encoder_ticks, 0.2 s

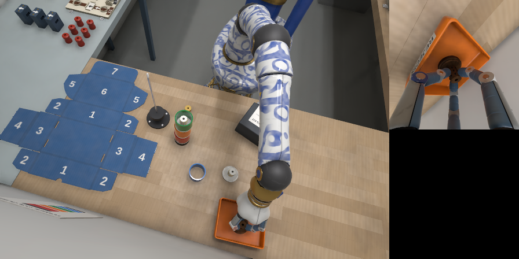R joints -20 55 7 53 -11 47 5, 728 278 43, 41 13 -90, 82 37 43, 18, tips 0 -16 145, 15 8 146, -15 8 146. Torso joints 415. Base. Camera 797 107 718, -37 -14 -92, -46 88 5
1817,2679,2127,2650,1924,2580,2106,18,0,-16,145,15,8,146,-15,8,146,415,0,0,2048

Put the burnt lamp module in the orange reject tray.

1817,2678,2127,2651,1924,2580,2106,15,0,-19,144,17,9,146,-17,9,146,415,0,0,2048
